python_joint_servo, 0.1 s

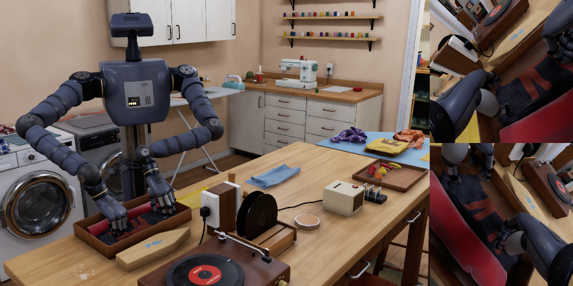R joints 68 43 -97 81 84 -39 -9, 560 -196 22, -13 -9 -99, 67 73 -16, 8, tips 15 35 125, 21 58 125, 4 58 125, -13 60 122, -28 62 109. L joints 58 8 -93 88 22 -92 104, 507 -30 37, 1 0 -100, -94 -33 -1, 64, tips 16 -21 124, 21 -100 126, 4 -100 125, -12 -100 122, -28 -74 110. Torso joints 817. Base. Camera 1865 -320 734, -89 34 -30, 36 93 -2
right.servo_j([1.188, 0.756, -1.695, 1.417, 1.458, -0.674, -0.164])
right.gripper.move(0.008)
right.move_thumb(0.015, 0.035, 0.125)
right.move_index(0.021, 0.058, 0.125)
right.move_middle(0.004, 0.058, 0.125)
right.move_ring(-0.013, 0.060, 0.122)
right.move_little(-0.028, 0.062, 0.109)
left.servo_j([1.010, 0.140, -1.617, 1.542, 0.379, -1.598, 1.821])
left.gripper.move(0.064)
left.move_thumb(0.016, -0.021, 0.124)
left.move_index(0.021, -0.100, 0.126)
left.move_middle(0.004, -0.100, 0.125)
left.move_ring(-0.012, -0.100, 0.122)
left.move_little(-0.028, -0.074, 0.110)
torso.move(0.817)
base.move(0.000, 0.000, 0.000)

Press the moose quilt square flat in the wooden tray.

right.servo_j([1.187, 0.737, -1.690, 1.388, 1.468, -0.678, -0.178])
right.gripper.move(0.010)
right.move_index(0.021, 0.061, 0.126)
right.move_middle(0.003, 0.059, 0.126)
right.move_ring(-0.013, 0.059, 0.121)
right.move_little(-0.028, 0.063, 0.109)
left.servo_j([1.022, 0.147, -1.601, 1.577, 0.392, -1.630, 1.814])
left.gripper.move(0.063)
left.move_little(-0.028, -0.075, 0.110)
